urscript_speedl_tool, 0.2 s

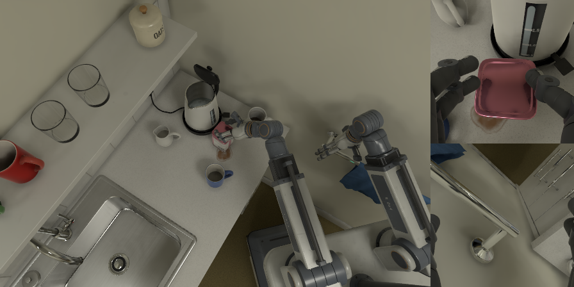R 462 1055 401, 0 100 0, -97 0 -23, 126, tips 0 -75 146, 12 74 147, -12 74 147. L 30 1075 507, -63 69 35, 59 13 80, 47, tips 0 33 146, 12 -32 146, -12 -31 147. Camera 2137, 0 93 38, 100 0 0

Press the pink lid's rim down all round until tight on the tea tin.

speedl(in_tool([0.000, 0.000, 0.000, 0.00, 0.00, 0.00]), a=5) # right
rq_move(0) # right
set_thumb([0.000, 0.000, 0.000]) # right
set_index([0.000, 0.000, 0.000]) # right
set_middle([0.000, 0.000, 0.000]) # right
speedl(in_tool([-0.007, 0.004, 0.007, 0.00, 0.00, 0.00]), a=5) # left
rq_move(161) # left
set_thumb([0.000, 0.000, 0.000]) # left
set_index([0.000, 0.000, 0.000]) # left
set_middle([0.000, 0.000, 0.000]) # left
